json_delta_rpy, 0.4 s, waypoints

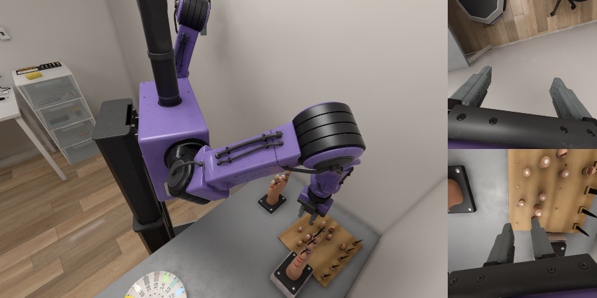R 453 -266 138, -1 0 -100, 54 -84 -1, 29. L 249 500 597, 0 0 -100, 0 100 0, 94. Base. Camera 45 -566 816, 22 72 -66, 96 -28 1

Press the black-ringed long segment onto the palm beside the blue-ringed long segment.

{"right": {"position": {"x": 8.6, "y": -37.6, "z": -58.2}, "rotation": {"roll": -0.1, "pitch": -0.4, "yaw": 2.0}}, "left": {"position": {"x": 0.3, "y": -0.5, "z": -0.2}, "rotation": {"roll": 0.1, "pitch": 0.0, "yaw": 0.0}}}
